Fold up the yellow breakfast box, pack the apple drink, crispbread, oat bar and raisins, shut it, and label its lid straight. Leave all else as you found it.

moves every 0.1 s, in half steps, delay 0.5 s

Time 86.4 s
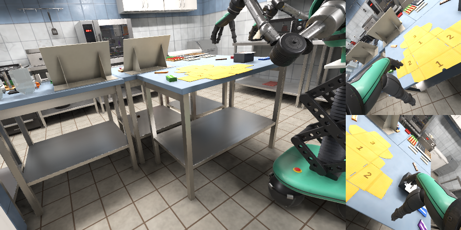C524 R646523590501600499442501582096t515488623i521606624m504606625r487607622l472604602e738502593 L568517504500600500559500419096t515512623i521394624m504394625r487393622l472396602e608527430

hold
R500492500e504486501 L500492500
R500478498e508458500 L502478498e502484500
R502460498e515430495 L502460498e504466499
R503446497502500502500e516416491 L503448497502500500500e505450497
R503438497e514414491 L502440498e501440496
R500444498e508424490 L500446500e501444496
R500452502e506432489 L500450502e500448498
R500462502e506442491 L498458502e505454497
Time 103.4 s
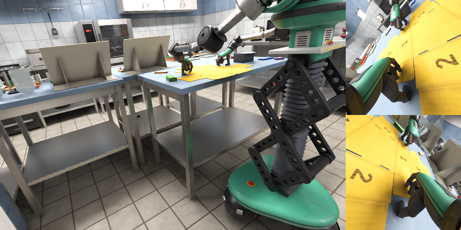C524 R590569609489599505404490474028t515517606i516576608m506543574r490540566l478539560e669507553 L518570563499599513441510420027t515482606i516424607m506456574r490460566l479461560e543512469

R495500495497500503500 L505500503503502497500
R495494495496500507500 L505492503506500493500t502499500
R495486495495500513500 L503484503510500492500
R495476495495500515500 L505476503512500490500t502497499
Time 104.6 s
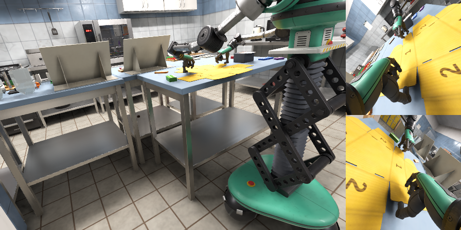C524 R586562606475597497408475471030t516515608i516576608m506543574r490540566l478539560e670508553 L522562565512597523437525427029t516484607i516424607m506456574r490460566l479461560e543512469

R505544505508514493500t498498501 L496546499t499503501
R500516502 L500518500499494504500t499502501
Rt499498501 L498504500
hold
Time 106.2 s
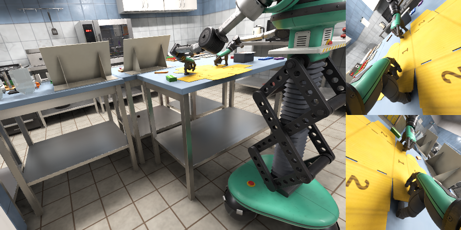C524 R584568604484599502405485473029t516516607i516576608m506543574r490540566l478539560e669509552 L525569566505599516437515424029t515484607i516424607m506456574r490460566l479461560e545513471

R475474484500502492500t500501499 L525476516491502502500t500498499
R475472484491508512500 L525472518509494488500
R469466483484514535500 L529468519527486471500
R473472484484518546500 L523472517534482467500t500499499
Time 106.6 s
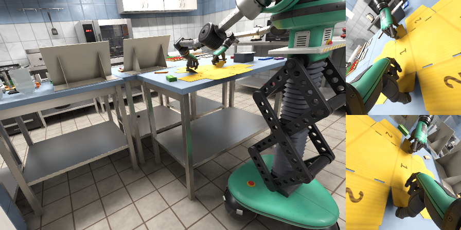C524 R581565601504600505405505468029t516516607i516576608m506543574r490540566l478539560e661503554 L528565567494600499433496426029t516484607i516424607m506456574r490460566l479461560e546508477

R478480489489520541500 L519480514531480472500
R481490492493520531500 L515488514527480481500
R479492491494520529500e534532485 L517490516524478483500
R477500491497528524500t501502499 L515500516519472486500
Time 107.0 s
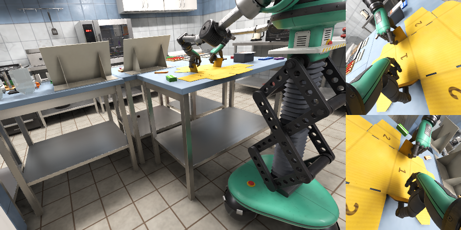C524 R575559598498600500404498472028t516517606i516576608m506543574r490540566l478539560e661504554 L534560571501600503436503424028t516483607i516424607m506456574r490460566l479461560e547508477

R474508490499542514500 L520508521512458490500t501499499
R468522487500550500500 L523522524500450498500
R468532489499550485500 L523532526485450505500e517518489
R473544494495546476500 L517542524474454507500t501501500e502496509
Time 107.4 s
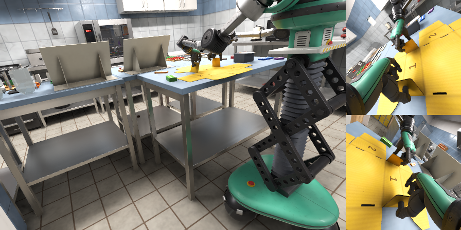C524 R570556596473596496405473486028t516517606i516576608m506543574r490540566l478539560e669511551 L538557575514596523448527419027t516482606i516424607m506456574r490460566l479461560e548517470

R481552502494544472500t500499500 L506550520470456506500e505490522
R496524501495528476500 L501522504478472505500t500502500e497488514
R511460494499502487500 L501462486489498502500e477486495
R532412486501478496500t500499500 L500414463498522502500
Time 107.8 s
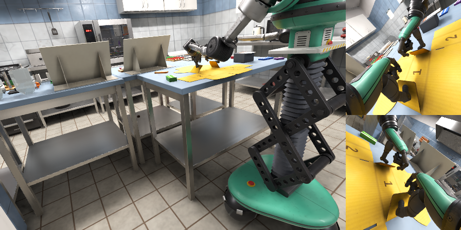C524 R564560594471596504405471515027t516518606i516576608m506543574r490540566l478539560e673516548 L542561580508596528475529408026t516481606i516424607m506456574r490460566l479461560e553524465

R554408477500462498500t500499500 L501410439498540502500
R572424469501452496500 L501426420497548503500
R586444462499448494500 L500444406495552503500t499501500
R592466453497452493500 L505468395494546501500
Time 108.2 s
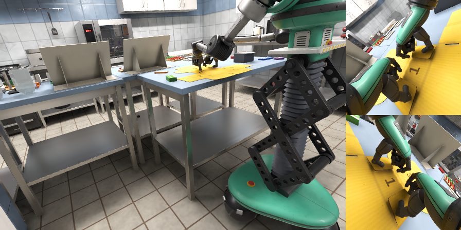C524 R563563594487599504407486533027t516518606i516576608m506543574r490540566l478539560e669515548 L542564581501599515492515401027t517482606i516424607m506456574r490460566l479461560e551521467

R596488443497462495500 L510490388494538499500
R598504438498472498500 L517504385496530499500
R596512435498476498500 L519510385498524500500
R596512435498478498500 L521512386500522500500
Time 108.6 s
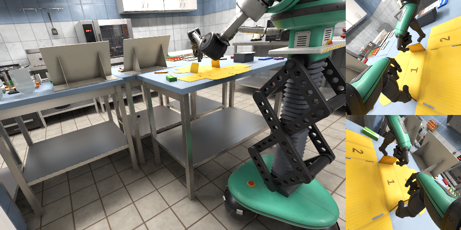C524 R576547588488599502401488505028t516517606i516576608m506543574r490540566l478539560e681511552 L542548567503599512465512407027t517482606i516424607m506456574r490460566l479461560e542519459

R594514435498478500500 L521516386498522498500
R591522438498478500500 L518524389498522498500
R588534444498478500500 L515536397498522500500
R573558459498478498500 L508558418500520500500
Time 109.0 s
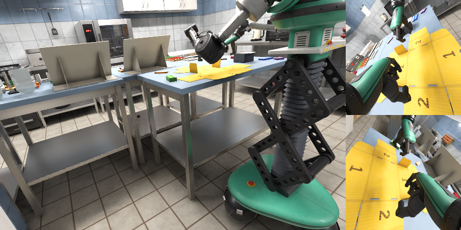C524 R595547577490599499402490485028t516517606i516576608m506543574r490540566l478539560e699511550 L545548545505599509446510417028t516483606i516424607m506456574r490460566l479461560e538521442

R549584480498480500500 L499584449500520498500
R525594497498484500500e499518487 L493592476498514498500
R509582504 L495580495
R502550502 L498550502
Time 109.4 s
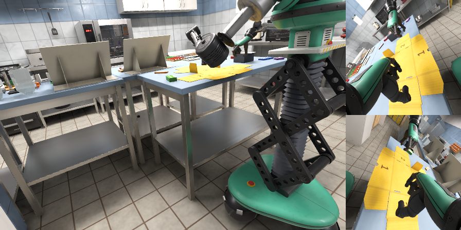C524 R613551565490599497405490471028t516517606i516576608m506543574r490540566l478539560e717507544 L549552523506599508435510425028t516483606i516424607m506456574r490460566l479461560e537520422

R500522500 L502524500
hold
R500508500
R500508500 Lt502501500
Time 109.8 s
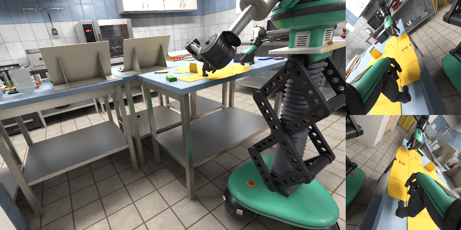C524 R620568562491599495408490461028t516517606i516576608m506543574r490540566l478539560e720509541 L549568516508599507428511432028t516483606i516424607m506456574r490460566l479461560e540522417

R498508500t501499501 L502510500
R493508494500498500500 L508508500
R484508490t501498501 L518504500500498498500t502501501
R478508487498496502500 L523504505
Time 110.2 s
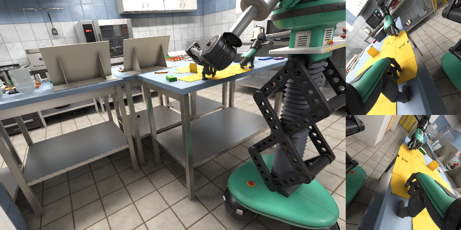C524 R620569562491600496408490461027t515518606i516576608m506543574r490540566l478539560e719510540 L549570516507600507428510432027t515482606i516424607m506456574r490460566l479461560e540522417

R481508486 L521504509
R488508489 L513504507500498498500t502501500
R493508494
R495502495497500505500t501501500 L504500501503500495500
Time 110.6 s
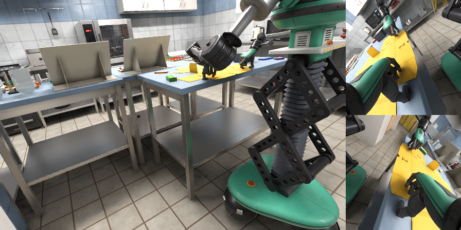C524 R619569562491600497409491460028t516517607i516576608m506543574r490540566l478539560e718510541 L550570516506600507428509432027t515482606i516424607m506456574r490460566l479461560e540522417

R495496495494500509500 L504492501506500491500t502500500
R495488495493500513500t500502499 L504484501508500490500
R495480495493500515500t501503499 L503476503511500488500
R495470495493500515500t500503498 L505470503511500488500t501497499
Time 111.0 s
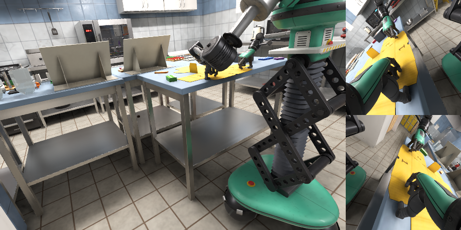C524 R617569560492600497409491459030t516516607i516576608m506543574r490540566l478539560e717511541 L552570517506600507429509431029t516484607i516424607m506456574r490460566l479461560e541523417

R492464492493500515500 L509464504513500487500
R486460489492500519500t501504498 L515458507516500485500t500496498
R486462489489500520500 L513460507514500485500t500495497
R506486501494500507500t500505498 L495486495503500495500
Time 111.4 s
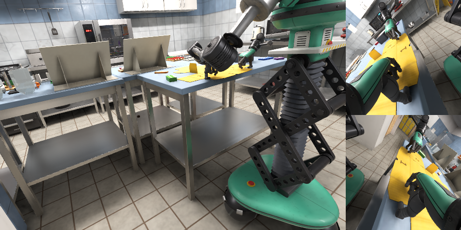C524 R616567560485599493410483460030t516515608i516576608m506543574r490540566l478539560e718511540 L552568517512599512429517432031t517486608i516424607m506456574r490460566l479461560e541523416

R527518516502500490500t500504498 L473518482492500507500t500496498
R528548521508502483500 L469550481487498513500t499499499
R516560512507502485500t500498501 L484560490489498512500t499502500
R504544501504500491500 L498546498t499502501
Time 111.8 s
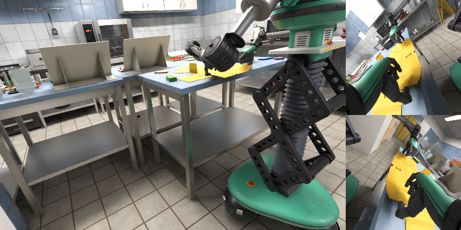C524 R615560559474596489413472461029t516516607i516576608m506543574r490540566l478539560e720511539 L554560518520596520431529434029t517484607i516424607m506456574r490460566l479461560e542523414

R502518500 Lt500502501
Rt499498501
Rt500497501 L500504500498500500500t500502501
Lt500503501
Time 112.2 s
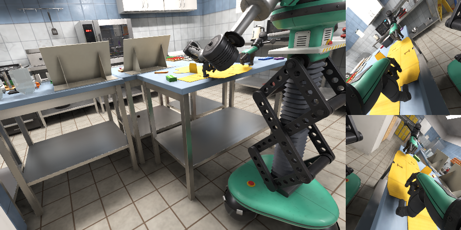C524 R619567562481598491411479460025t516520605i516576608m506543574r490540566l478539560e720511539 L550568515515598514430520432025t517480606i516424607m506456574r490460566l479461560e541522413

Rt500496501
hold
R494506499t500495501 L503504505t500504500
R485504493 L510502508
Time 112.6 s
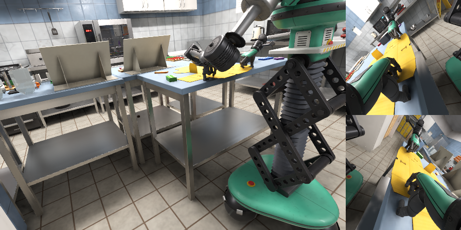C524 R620569562483598492410482460025t516520606i516577608m506543574r490540566l478539560e720511539 L550569515513598514430519431026t516481606i516424607m506456574r490460566l479461560e542522414

R476502487t500495500 L519500514
R471500481t500498500 L527498518t501502500
R470498479500498498500 L528494521498500502500t501501500
R474492480504498491500t500500499 L527490518492500507500
R477486485508500483500 L523484515487500513500
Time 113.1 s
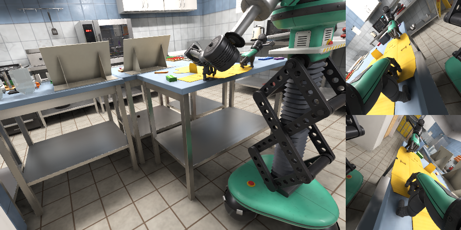C524 R619569562483598493410482460028t516517607i516577608m506543574r490540566l478539560e719511539 L550569515513598513430518431028t516483607i516424607m506456574r490460566l479461560e542523414

R478478487511502476500t500501499 L520480513481500520500t500499499
R480478487512502472500t500501499 L518480512478500524500
R481480486512500472500 L520480513478500524500t500498499
R479480485509504479500t500502499 L521478515484496517500
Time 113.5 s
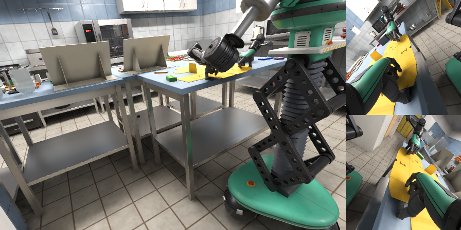C524 R614568558485599493410484459031t516514607i516577608m506543574r490540566l478539560e716513540 L555569518512599512429517431030t516485607i516424607m506456574r490460566l479461560e542524417

R475474484504508493500e479496512 L523474517495490505500
R476474487498512508500 L519474516506486493500t500499499
R480476489493514521500 L517478514516484485500
R484482490492516527500t500501499 L514482511522484482500
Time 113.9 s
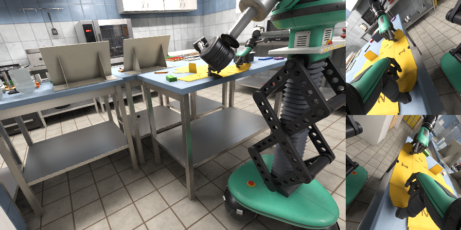C524 R610565556502600500409502459029t516516607i516577608m506543574r490540566l478539560e709513545 L558565520498600499428498430029t516484607i516424607m506456574r490460566l479461560e539523425

R485484493490516528500 L514484511525486481500
R483486492492516529500 L513484513525484481500
R483490492492518529500 L513488515522482482500
R482492490494518527500 L513490515522480484500
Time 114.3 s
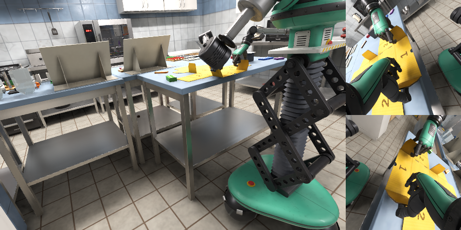C524 R606560554505600502407505464028t516517606i516577608m506543574r490540566l478539560e708512545 L562561524497600496433495426028t516483606i516424607m506456574r490460566l479461560e540524427

R482492490494520527500 L515492514524480485500t500498499
R478498489497528524500t501501499r500500499 L517500516521472488500
R472510488499540514500 L518510522514458493500
R466522486500548502500 L521520527500450498500e576546498
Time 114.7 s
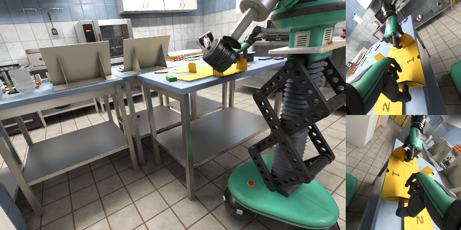C524 R602557552485599496404485475028t515517607i516577608m506543574r490540567l478539560e714513541 L565558527509599513442516420029t516484607i516424607m506456574r490459567l479461560e544526420

R467532491499550485500 L519532527485450503500
R474542496497548475500 L513544523474452507500
R484560500492546470500 L502552517470454506500
R493544503491530474500r500500504 L494522511475472503500
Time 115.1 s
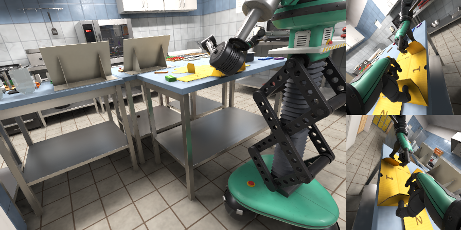C524 R597556550468595497406468492027t516518606i516577608m506544574r490540566l478539560e717517535 L568557531514595529458532415027t516482606i516424607m506456574r490460566l479461560e551530414

R498486508495504487500r500500505l501500500 L487460505487498501500t500501500
R507416522499476496500t500499500r500500502 L476412499497524503500
R519404533501456496500e507448571 L465406490497544503500e422470530
R532424550500448492500 L446426486495554503500
